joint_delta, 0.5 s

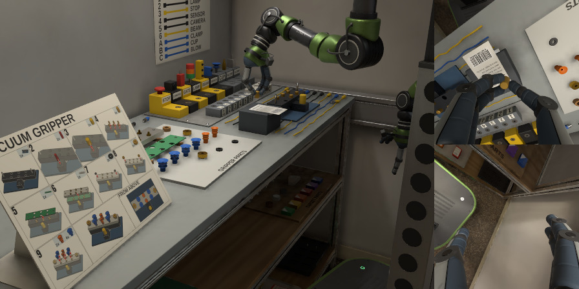R joints 14 -34 74 14 -48 16, 147 -236 720, 44 -24 -87, 64 -60 49, 126, tips 0 -75 146, 12 74 147, -12 74 147. L joints -7 -7 111 -37 -94 -108, 430 235 1008, -1 -4 -100, 33 94 -4, 5, tips 0 11 145, 12 -12 146, -12 -10 146. Torso joints 823. Base. Camera -642 1526 1440, 65 -67 -35, -71 -70 1

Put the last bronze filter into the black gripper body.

R501500500500500499500t500500500i500500500m500500500 L313602392486403638495t500494497i500506498m500506497 B500500500
